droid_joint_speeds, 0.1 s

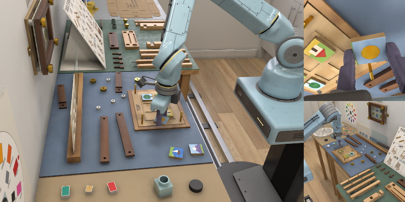R joints 24 56 57 112 -78 58 -98, 524 120 58, 0 2 -100, 50 86 2, 39. Torso joints 518. Base. Camera 715 882 640, -16 -81 -56, -99 15 6

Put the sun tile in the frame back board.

[0.19, -0.06, -0.04, 0.08, 0.01, -0.13, 1.34, 0.54, -0.002, 0.000, 0.000, 0.00]
